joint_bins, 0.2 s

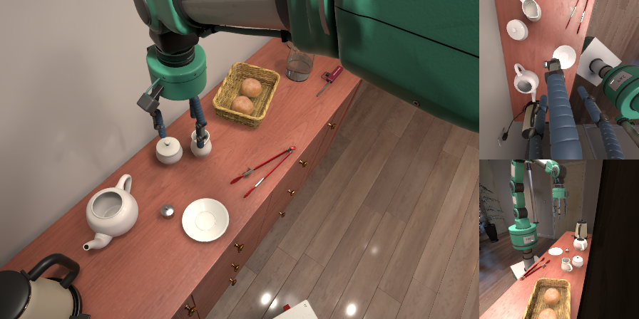R joints -8 5 13 100 0 63 22, 645 93 379, 0 0 -100, -23 -97 0, 85. Torso joints 158. Camera 210 218 930, 47 -30 -83, -46 -89 6

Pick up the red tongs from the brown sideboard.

134 128 131 131 127 122 151 145 128
